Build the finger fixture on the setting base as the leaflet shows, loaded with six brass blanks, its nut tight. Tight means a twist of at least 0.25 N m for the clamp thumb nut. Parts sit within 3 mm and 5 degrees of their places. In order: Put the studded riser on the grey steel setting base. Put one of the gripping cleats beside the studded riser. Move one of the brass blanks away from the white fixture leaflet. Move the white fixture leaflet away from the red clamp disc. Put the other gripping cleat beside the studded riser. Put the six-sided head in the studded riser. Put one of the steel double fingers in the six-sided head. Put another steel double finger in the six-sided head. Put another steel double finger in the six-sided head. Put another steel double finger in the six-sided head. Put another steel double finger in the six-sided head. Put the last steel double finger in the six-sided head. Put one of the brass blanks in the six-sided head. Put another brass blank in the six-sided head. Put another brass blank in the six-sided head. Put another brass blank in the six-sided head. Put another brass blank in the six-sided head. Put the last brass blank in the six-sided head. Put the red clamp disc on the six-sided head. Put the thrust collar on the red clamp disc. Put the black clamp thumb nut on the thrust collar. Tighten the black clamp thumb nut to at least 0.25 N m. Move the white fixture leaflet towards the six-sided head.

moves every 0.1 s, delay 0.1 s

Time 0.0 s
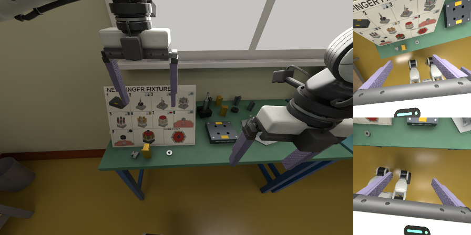C542 R556576288500600500600500493128e613484246 L481551322500600500600500494128e414503295 E504543

hold
R500498500 L500498500
R500491500e500491500 L500491500e500491500
R500483500e500482501 L500483500e500482500
R500477500e500478500 L500477500e500477500
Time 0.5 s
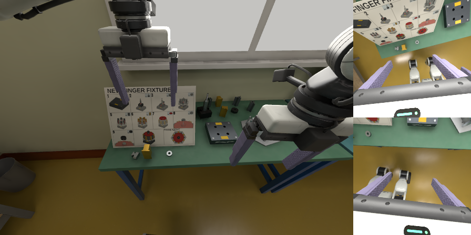C542 R556576288500600500600500493128e613484245 L481551322500600500600500494128e414503294 E504543

R500474500e500478498 L500474500e501477500
R500476500e500479498 L500475500e501478500
R500479500e500480500 L500479500e500480500
R500481500e500480500 L500481500e500480500
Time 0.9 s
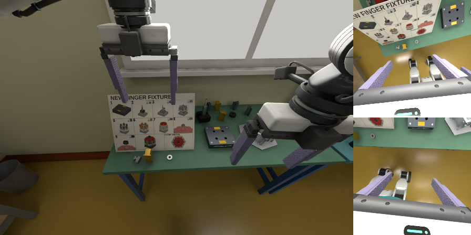C542 R556574288500600500600500493128e613484245 L481549322500600500600500494128e415503294 E504543

R500481500e500480500 L500481500e500480500
R500484500e500480502 L500484500e499482500
R500491500e500485503 L500491500e498487501
hold
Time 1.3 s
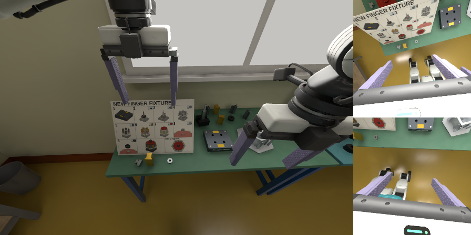C542 R556576288500600500600500493128e613484246 L481551322500600500600500494128e414503295 E504543

R500500500
hold
hold
hold
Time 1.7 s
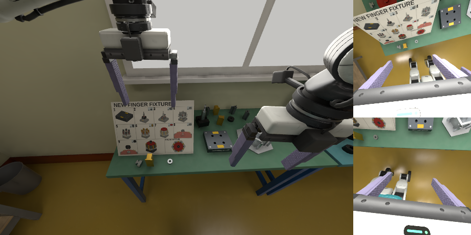C542 R556576288500600500600500493128e613484246 L481551322500600500600500494128e414503295 E504543

B500500496
B500500487
B500500475
B500500462
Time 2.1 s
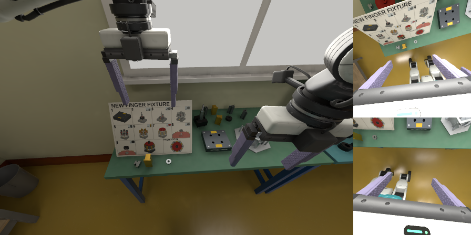C542 R556576288500600500600500493128e613484246 L481551322500600500600500494128e414503295 E504543

R501500500 L501500500 B500500451
B500500442
R501500499 L501500500 B500500435
B500500429
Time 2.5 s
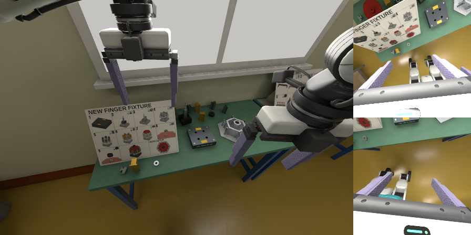C542 R556576288500600500600500493128e613484245 L482551322500600500600500494128e414503295 E504543

B500500426
B500500425
B500500427
B500500431
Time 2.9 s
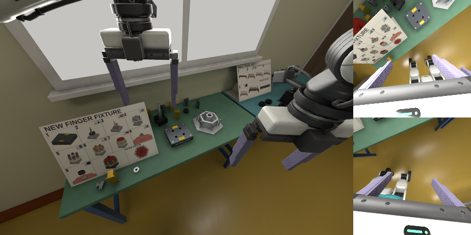C542 R556576288500600500600500493128e613484245 L482551322500600500600500494128e414503295 E504543

B500500437
B500500444
B500500454
B500500465
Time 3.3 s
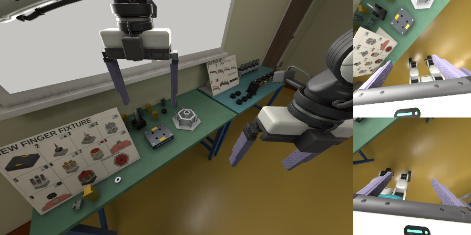C542 R556576288500600500600500493128e613484245 L482551322500600500600500494128e414503295 E504543

B500500477
R499500501 L499500500 B500500489
B505500498
L499500500 B515500501
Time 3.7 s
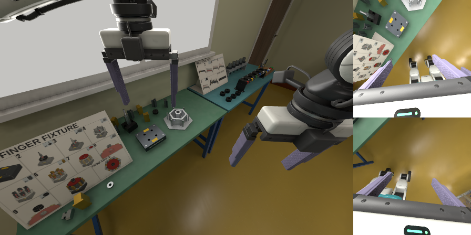C542 R556576288500600500600500493128e613484246 L481551322500600500600500494128e414504295 E504543

B528500501
B540500500
B550500499
B557500499
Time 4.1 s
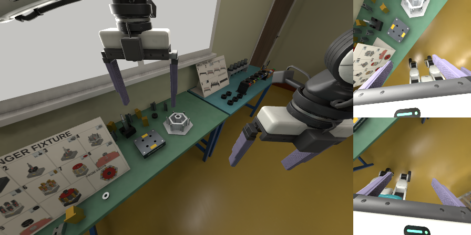C542 R556576288500600500600500493128e613484246 L481551322500600500600500494128e414503295 E504543

B561500500
B562500500
B561500500
B557500500
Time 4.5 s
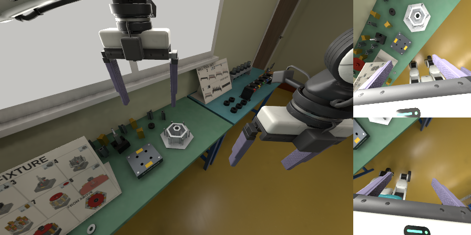C542 R556576288500600500600500493128e613484245 L481551322500600500600500494128e414503294 E504543

B550500500
B541500500
B531500500
B519500500
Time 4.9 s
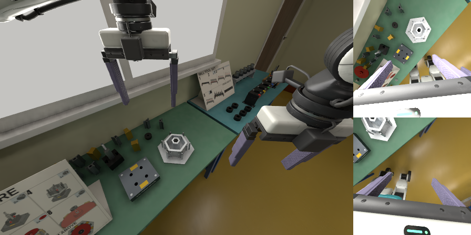C542 R556576288500600499600500493128e613484245 L481552322500600500600500494128e414503294 E504543

B507500501
B500500507
B499500519
B500500531
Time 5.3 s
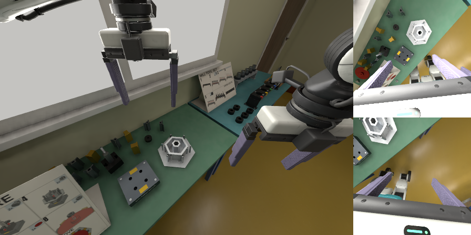C542 R556576288500600500600500493128e613484246 L481551322500600500600500494128e414504295 E504543

R499500502 L498501502 B500500542
B501500552
L499499499 B501500561
R499500500 B500500568
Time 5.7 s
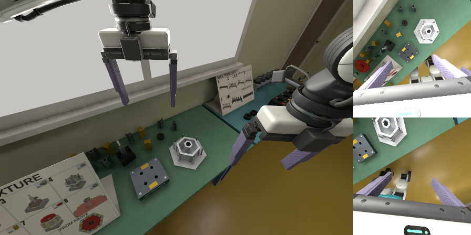C542 R556576288500600500600500493128e613484246 L481551322500600500600500494128e414504295 E504543

B500500572
L499500499 B500500575
B500500576
B500500574
